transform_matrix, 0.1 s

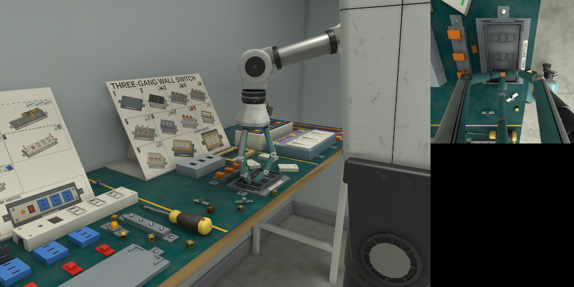R 393 -373 28, 0 0 -100, -87 49 0, 6, tips 0 -10 199, 11 7 199, -5 3 199. Base. Camera -28 354 359, 57 -77 -27, -80 -59 1
matrix: -0.493 -0.870 0.003 0.393 -0.870 0.493 0.001 -0.373 -0.003 -0.002 -1.000 0.028; gripper: 0.006; thumb: 0.000 -0.010 0.199; index: 0.011 0.007 0.199; middle: -0.005 0.003 0.199
base: 0.000 0.000 0.000

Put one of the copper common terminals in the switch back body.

gripper: 0.008; thumb: 0.000 -0.011 0.199; index: 0.011 0.008 0.199; middle: -0.006 0.004 0.199
